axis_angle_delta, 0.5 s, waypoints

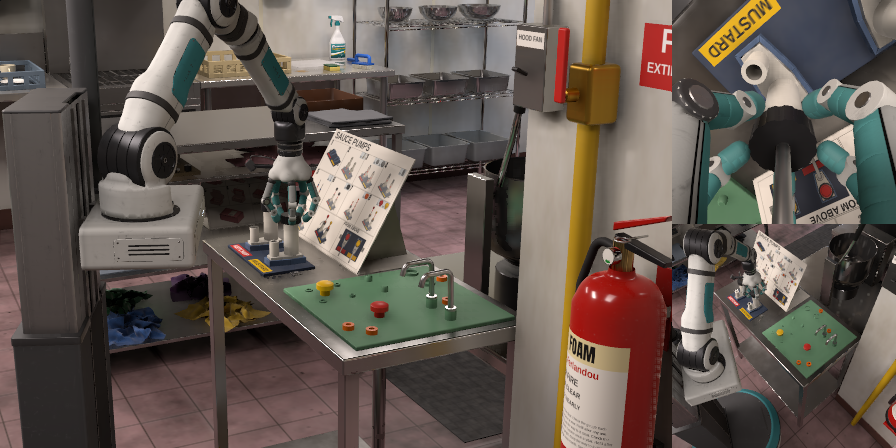R 353 461 123, 0 0 -100, 94 35 0, 54, tips 0 -35 146, 33 -11 146, 20 28 147, -21 29 147, -33 -11 146. Base. Camera 297 -1760 756, 7 96 -28, 100 -7 0

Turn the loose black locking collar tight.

position: -0.1 0.0 0.0; rotation: 0.00 0.00 1.00 60.2; gripper: 5.4; thumb: 0.0 0.0 0.0; index: 0.0 0.0 0.0; middle: 0.0 0.0 0.0; ring: 0.0 -0.1 0.0; little: 0.0 0.0 0.0
base: 0.0 0.0 0.0
